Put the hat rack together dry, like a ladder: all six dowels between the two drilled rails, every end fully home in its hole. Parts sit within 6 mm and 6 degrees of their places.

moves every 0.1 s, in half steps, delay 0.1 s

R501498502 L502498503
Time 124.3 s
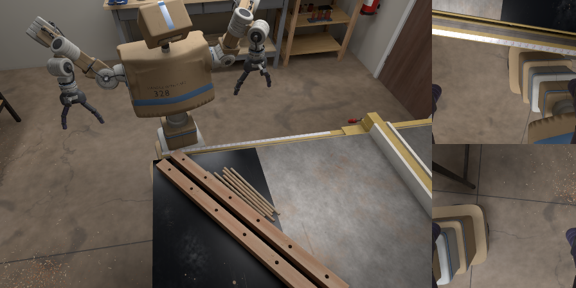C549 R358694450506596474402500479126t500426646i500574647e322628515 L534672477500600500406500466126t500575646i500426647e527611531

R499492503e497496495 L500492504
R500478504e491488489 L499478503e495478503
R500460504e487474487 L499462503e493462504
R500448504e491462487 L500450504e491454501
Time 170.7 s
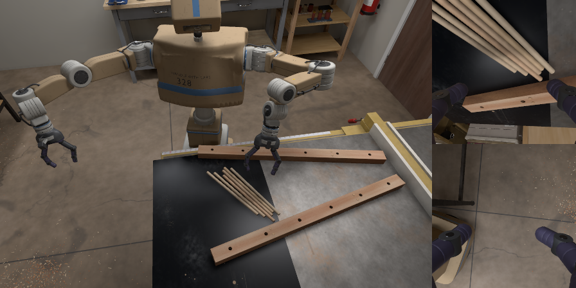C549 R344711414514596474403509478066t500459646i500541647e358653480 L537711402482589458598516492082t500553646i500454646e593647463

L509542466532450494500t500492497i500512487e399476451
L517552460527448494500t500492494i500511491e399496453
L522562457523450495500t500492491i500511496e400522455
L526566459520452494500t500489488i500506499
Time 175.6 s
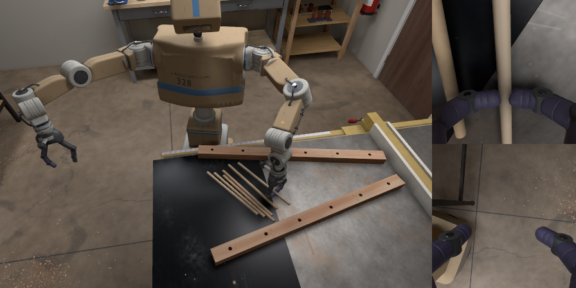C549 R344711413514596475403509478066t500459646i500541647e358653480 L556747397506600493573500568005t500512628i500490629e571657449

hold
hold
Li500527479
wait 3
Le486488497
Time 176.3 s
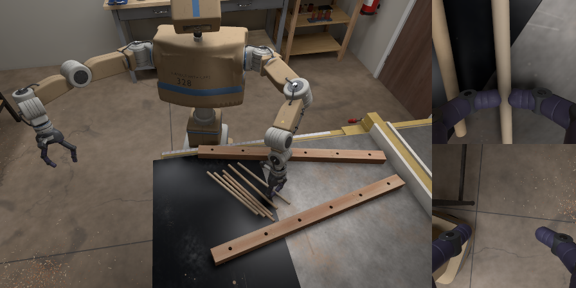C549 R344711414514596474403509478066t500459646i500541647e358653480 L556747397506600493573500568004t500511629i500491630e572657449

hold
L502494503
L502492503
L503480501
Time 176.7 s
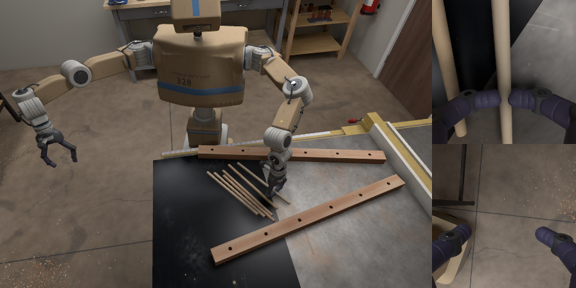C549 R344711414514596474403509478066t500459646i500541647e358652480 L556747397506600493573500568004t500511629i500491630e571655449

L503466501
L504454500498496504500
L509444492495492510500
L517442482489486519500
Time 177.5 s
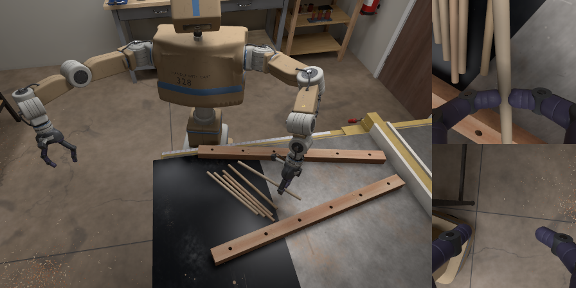C549 R344711414514596474403509478066t500459646i500541647e358652480 L561728389485597480555525579004t500511629i500491630e583649455

L544466465495458544500
L544470469500456540500
L545474474504454540500
L545476478506452539500e493516493
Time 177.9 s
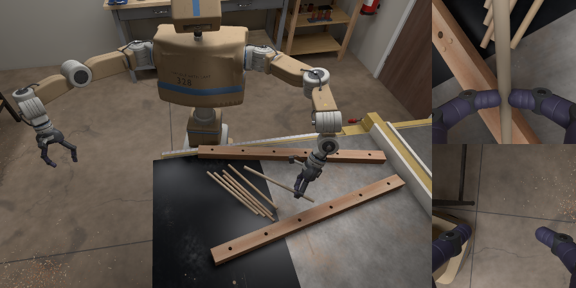C549 R344711414514596474403509478066t500459646i500541647e358652480 L570722381464588470518539590004t500511629i500491630e589653458

L546480480508450535500e493512493
L547482484511448531500
L544484486509448530500
L543488489508446531500
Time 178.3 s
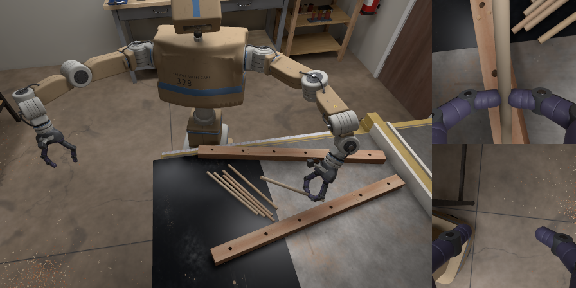C549 R344711414514596474403509478066t500459646i500541647e358653480 L578718377456581461481533592004t500511629i500491630e588655458

L540490489505446530500
L537494491502444529500
L534496490499444529500
L534494490494446528500
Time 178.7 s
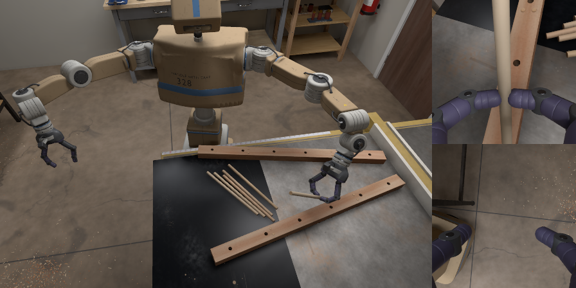C549 R344711413514596475403509478066t500459646i500541647e358653480 L588717372458572445436519574004t500511629i500491630e593660461

L529492486488448529500
L528492484483450530500
L522492486482458528500
L515494490484468522500
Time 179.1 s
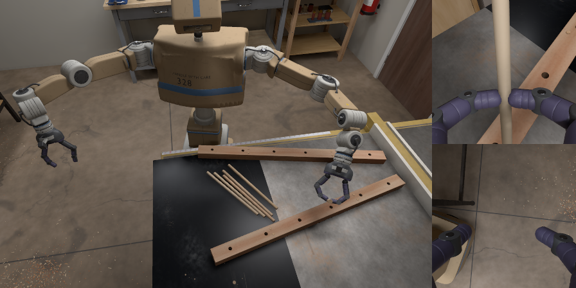C549 R344710414514596474403509478066t500459646i500541647e358653480 L595716369468560426411507545004t500511629i500491630e605670474

L510496494487478518500
L505496497490486511500
hold
hold
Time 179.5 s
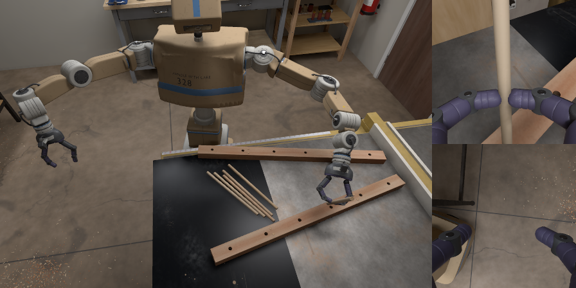C549 R345711414514596474403509478066t500459646i500541647e358653480 L597715367474551418405500531004t500511629i500491630e609675480

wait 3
L498498504
L497498502
hold
hold
L498496504
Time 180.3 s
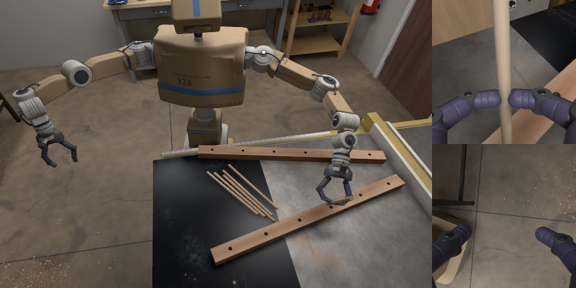C549 R344711414514596474403509478066t500459646i500541647e358653480 L597716367474550418405500531004t500511629i500491630e609676480

hold
L502498503i500527477
L508502502506500498500
L514508500511500498500
L519510497512500497500
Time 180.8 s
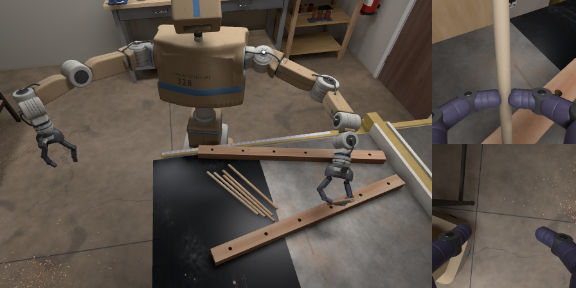C549 R344711414514596474403509478066t500459646i500541647e358653480 L598716366474553419405500531004t500511629i500491630e608676480

L519510497512500497500
L513510501509498496500
L505510504505498497500
L502512503
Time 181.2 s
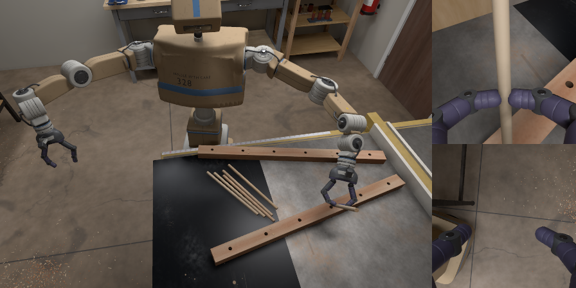C549 R344711413514596475403509478066t500459646i500541647e358653480 L602720366475559423405500530004t500511629i500491630e605674474

L500510500
L496508498
L496506498
L498504501
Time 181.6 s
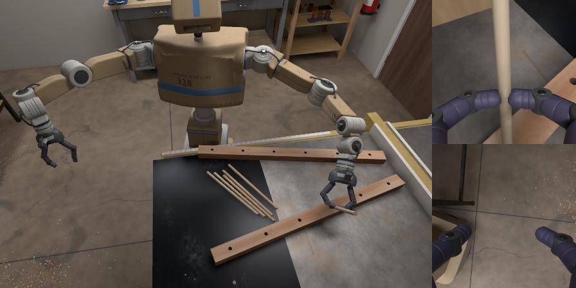C549 R344711414514596474403509478066t500459646i500541647e358653480 L602722365476560424405500530004t500511629i500491630e604675473

L498502504
hold
hold
L500500504
L502502506500502500500
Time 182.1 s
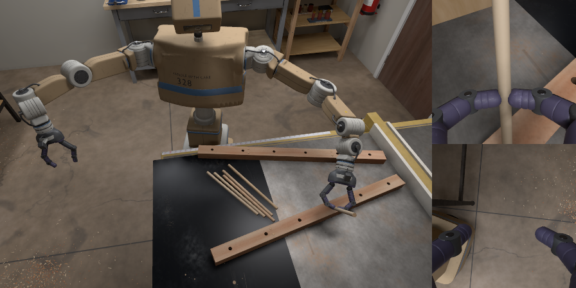C549 R344711414514596474403509478066t500459646i500541647e358653480 L602723365476560423405500530004t500511629i500491630e603675472

hold
hold
hold
L500500504496500500500
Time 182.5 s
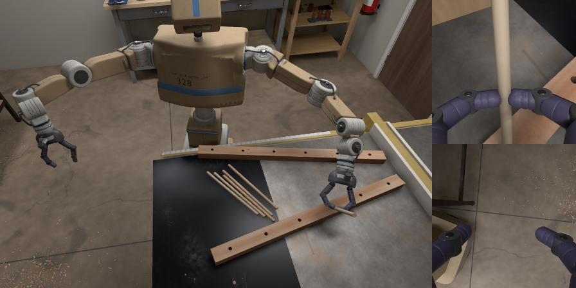C549 R344711414514596474403509478066t500459646i500541647e358653480 L602723365475559424405500531004t500511629i500491630e603675472

L502496506491500504500
L502492511483500506500
L503488512477500508500
L505488518469500511500
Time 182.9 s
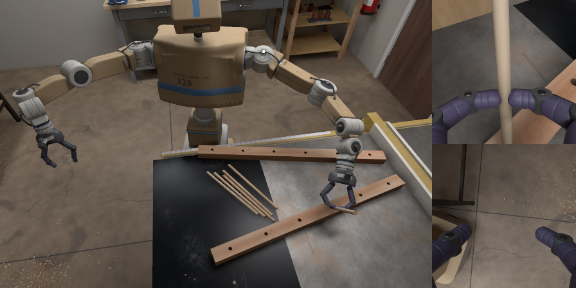C549 R344711414514596475403509478066t500459646i500541647e358653480 L602723365474554420405500531004t500511629i500491630e605677476

L505490523463500512500e522530553
L505492526461500513500e515534545
L503492524463500512500e503544534
L505494523466500510500e493548523
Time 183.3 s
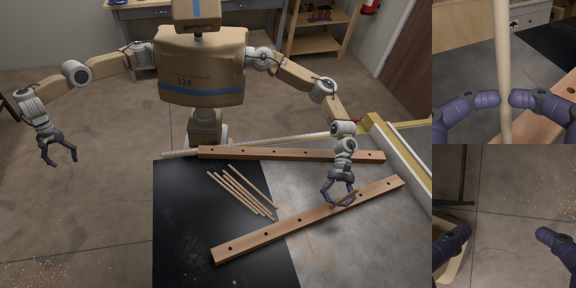C549 R345710414514596474403509478066t500459646i500541647e358653480 L603721369470532410405499531004t500511629i500491630e610683487

L506496520470500509500e488546515
L504496517477500508500e487542509
L503498515482500505500e487536506
L503498512488500503500e488526503
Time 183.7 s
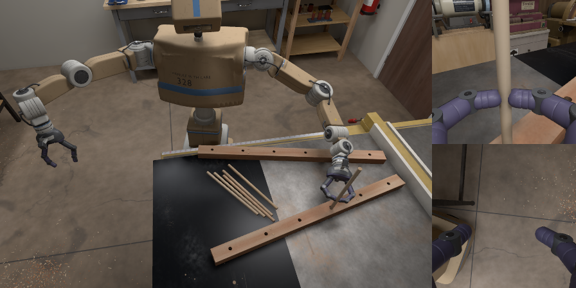C549 R345711414514596474403509478066t500459646i500541647e358653480 L604720372469511406405499531004t500511629i500491630e609692491

L501500509494500502500
hold
L498498504498500501500
hold
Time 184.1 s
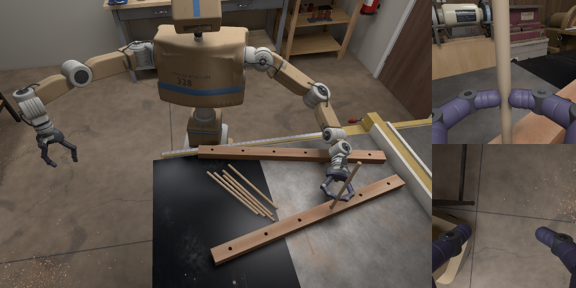C549 R345711414514596474403509478066t500459646i500541647e358653480 L605720374469505405405500531004t500511629i500491630e608695492

hold
L499496503t500484490
L498492504
L498490504502498499500
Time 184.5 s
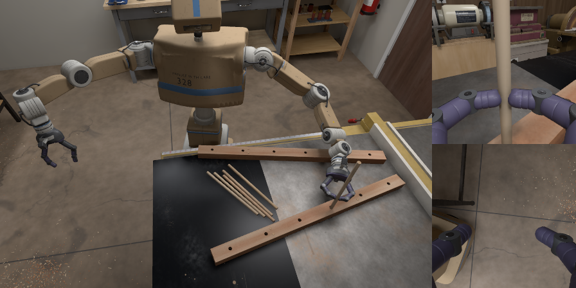C549 R344711414514596474403509478066t500459646i500541647e358653480 L605720374469504405405500531004t500511629i500491630e608695492

L498490504
L500494504
L500500504
L499502503
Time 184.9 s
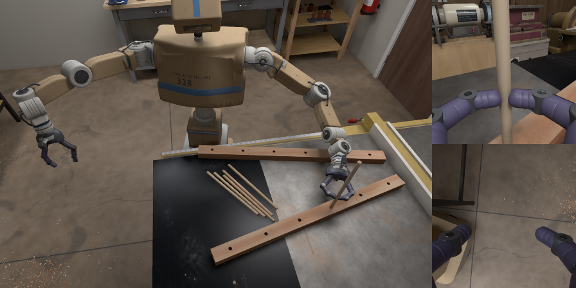C549 R345711414514596474403509478066t500459646i500541647e358653480 L604719374470505405405500530004t500511629i500491630e608694493

L499502503
L499500503
hold
hold
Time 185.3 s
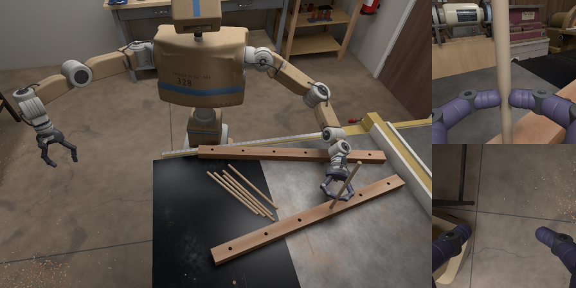C549 R344711414514596474403509478066t500459646i500541647e358653480 L605720374470505405405500530004t500511629i500491630e608695493

L500500504502500499500
L499504506
L499510506502500499500
L500516504
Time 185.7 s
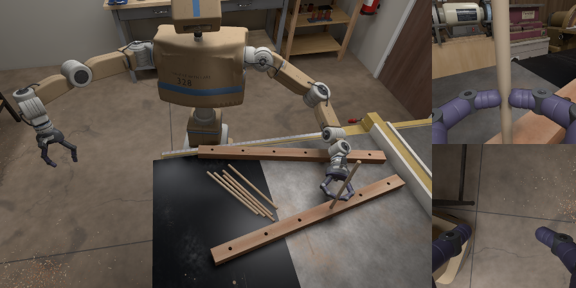C549 R344711414514596474403509478066t500459646i500541647e358653480 L605720374470506405405500530004t500511629i500491630e608695493

L500522504504502500500
L499528506
L499536506t500483488i500527479
L500542504503500501500
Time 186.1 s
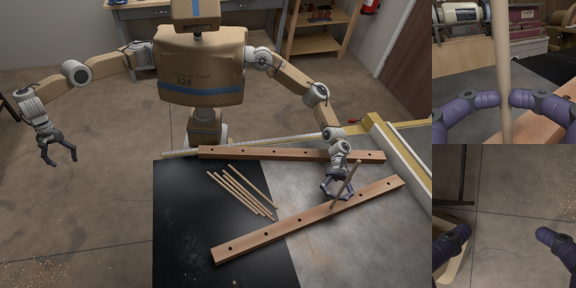C549 R344711414514596474403509478066t500459646i500541647e358653480 L605721374469506405405501531004t500512629i500491630e608695492

L500544504
L500542507
L500540507
L500540507
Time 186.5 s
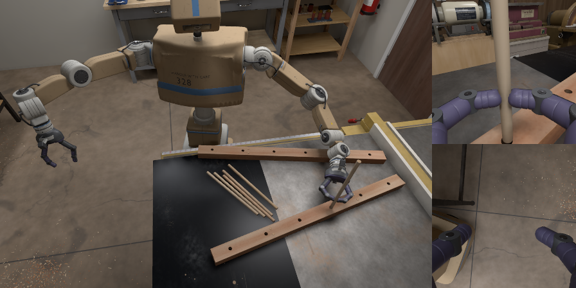C549 R344711414514596474403509478066t500459646i500541647e358653480 L605724374469505405405501531004t500512629i500491630e606697491

hold
hold
L500518507
L499510506
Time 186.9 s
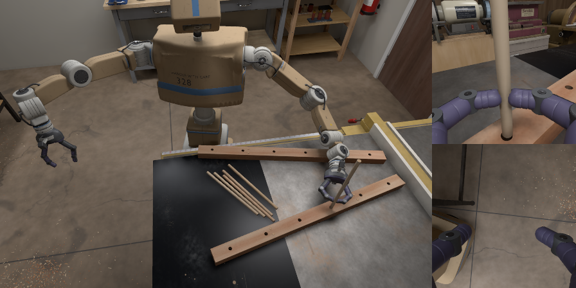C549 R344711414514596474403509478066t500459646i500541647e358653480 L605726374469505405405501531004t500512629i500491630e605698491

L500502504
L500496507
L500494507
hold
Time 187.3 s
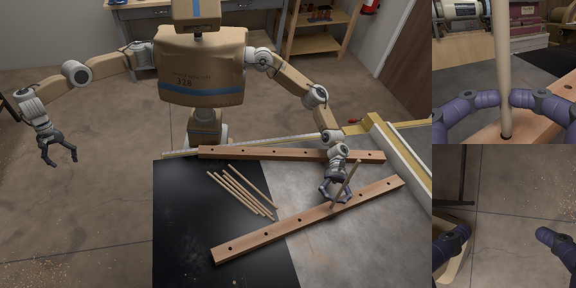C549 R344711413514596475403509478066t500459646i500541647e358653480 L605726375469507405405500531004t500512629i500491630e607697492

hold
hold
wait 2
L499494503
hold
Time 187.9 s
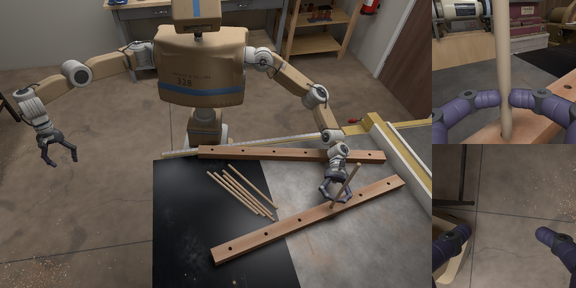C549 R345710414514596474403509478066t500459646i500541647e358653480 L605725375469507405405500531004t500512629i500491630e607697493

hold
hold
L499492503
L499488503
L499488503
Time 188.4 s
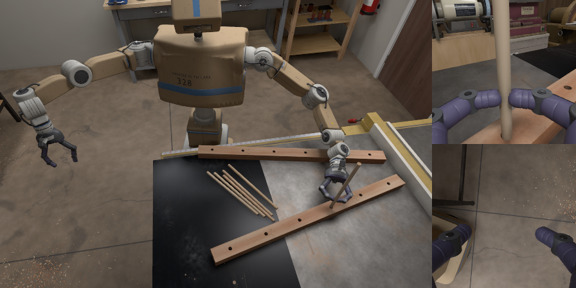C549 R344711414514596474403509478066t500459646i500541647e358653480 L605725375469507405405500531004t500512629i500491630e607697493

hold
L499496503
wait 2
L499492503
L499484503
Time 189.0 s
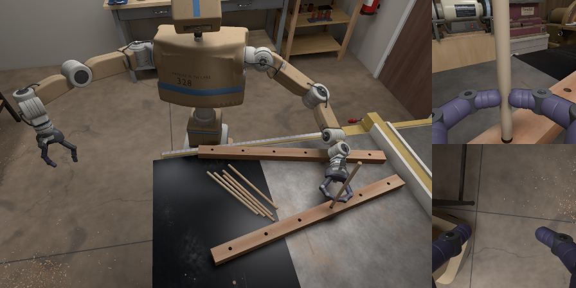C549 R345711414514596474403509478066t500459646i500541647e358653480 L605724375469507405405500531004t500512629i500491630e607696493

L499476503
L498472504
L498476504
L499480503
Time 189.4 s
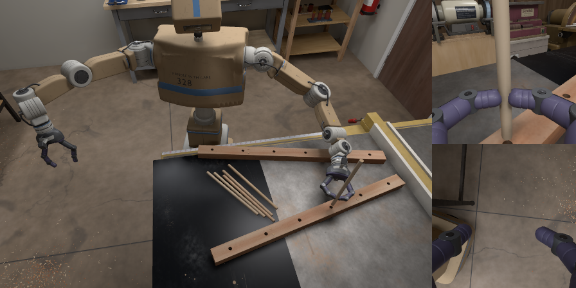C549 R345711414514596474403509478066t500459646i500541647e358653480 L605720375469507405405500531004t500512629i500491630e609694494

L499488503
hold
hold
L496494500504500500500
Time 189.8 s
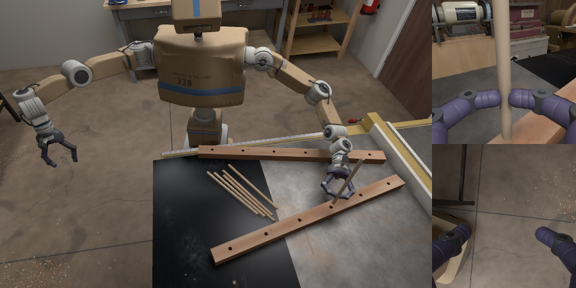C549 R345711414514596474403509478066t500459646i500541647e358653480 L605718375469507405405500531004t500512629i500491630e610693494

L493494497512500497500
L487492491522500493500
L482492487531500489500
L479490485537498488500
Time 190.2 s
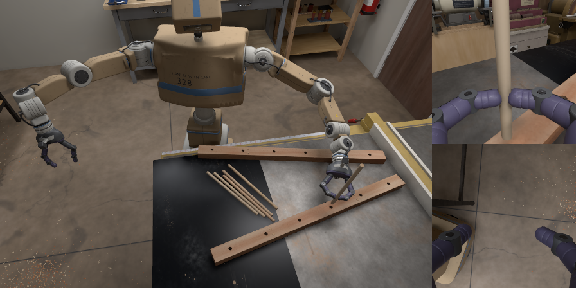C549 R345711414514596474403509478066t500459646i500541647e358653480 L603718373470519407405500531004t500512629i500491630e611689493

L479490485542498487500
L479490485541500486500
L480490487537502488500
L483490492528502492500
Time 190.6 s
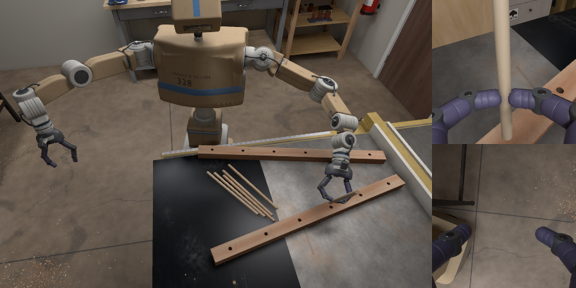C549 R344711414514596474403509478066t500459646i500541647e358653480 L600718370473543414405500530004t500511629i500491630e610682486

L489492498518500495500
L494496502509500496500
hold
hold
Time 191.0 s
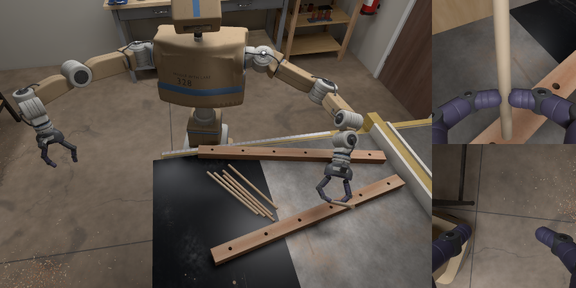C549 R344711413514596474403509478066t500459646i500541647e358653480 L597717368475557422405500530004t500511629i500491630e607678478

hold
L506502501506500498500
L513506499511498498500
L519510497514498496500
L519512497516500495500
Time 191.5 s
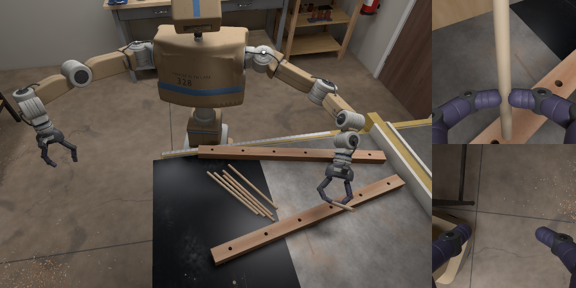C549 R344711414514596474403509478066t500459646i500541647e358653480 L599718368476560424405499530004t500511629i500491630e605676475

L514510500512500497500
L507510503508500497500
L502510503
L498510501
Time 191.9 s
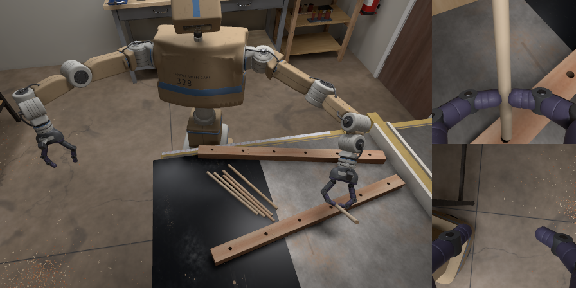C549 R344711413514596474403509478066t500459646i500541647e358653480 L602722367477567430405499530004t500512629i500491630e600673468

L497508499500498500500
L497508499
L497506502
L498504504
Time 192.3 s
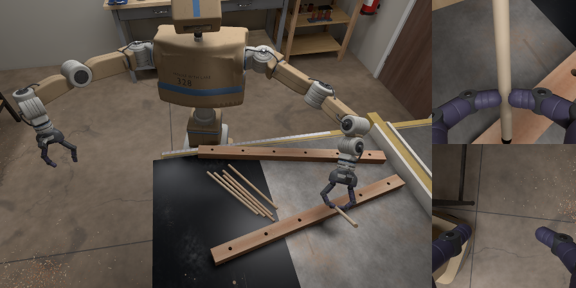C549 R344711414514596474403509478066t500459646i500541647e358653480 L602724366478568430404499530004t500512629i500491630e599673467

L499500506
hold
hold
hold
